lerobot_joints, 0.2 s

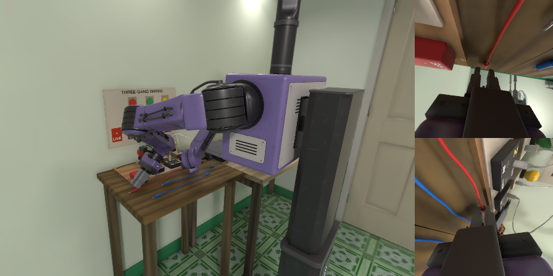R joints 85 -2 47 86 -92 -113 73, 506 -85 32, 61 -56 -56, 64 -7 77, 10. L joints 78 14 66 70 -75 -123 11, 535 205 35, 5 71 -71, -100 7 0, 18. Torso joints 806. Base. Camera -231 648 498, 62 -73 -29, -75 -66 3
{"right_j1.pos": 85.2, "right_j2.pos": -2.1, "right_j3.pos": 47.4, "right_j4.pos": 86.3, "right_j5.pos": -92.4, "right_j6.pos": -113.1, "right_j7.pos": 72.9, "right_grip.pos": 10, "left_j1.pos": 77.6, "left_j2.pos": 14.2, "left_j3.pos": 65.9, "left_j4.pos": 69.6, "left_j5.pos": -74.7, "left_j6.pos": -122.7, "left_j7.pos": 11.4, "left_grip.pos": 19, "t1.pos": 805.5, "forward.pos": 0.0, "left.pos": 0.0, "turn_left.pos": 0.0}

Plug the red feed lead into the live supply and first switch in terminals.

{"right_j1.pos": 85.3, "right_j2.pos": -2.1, "right_j3.pos": 47.4, "right_j4.pos": 86.3, "right_j5.pos": -92.4, "right_j6.pos": -113.1, "right_j7.pos": 72.9, "right_grip.pos": 0, "left_j1.pos": 76.2, "left_j2.pos": 14.0, "left_j3.pos": 65.5, "left_j4.pos": 68.2, "left_j5.pos": -76.9, "left_j6.pos": -120.0, "left_j7.pos": 10.0, "left_grip.pos": 19, "t1.pos": 805.6, "forward.pos": -0.2, "left.pos": 0.0, "turn_left.pos": 0.0}
